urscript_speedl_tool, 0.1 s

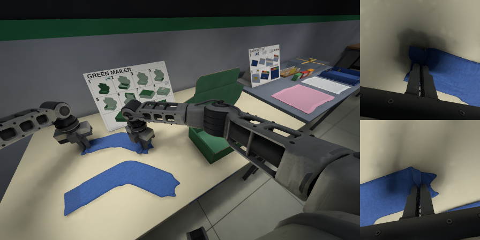R -165 463 338, 0 100 0, 88 0 -48, 4. L -436 463 338, 0 100 0, 88 0 48, 4. Base. Camera 1278, 0 66 75, 100 0 0

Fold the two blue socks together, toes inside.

speedl(in_tool([-0.025, 0.035, -0.150, 0.00, 0.00, 0.00]), a=5) # right
rq_move(255) # right
speedl(in_tool([-0.044, -0.002, -0.150, -0.03, -0.01, -0.01]), a=5) # left
rq_move(255) # left
set_base([0.000, 0.000, 0.00])
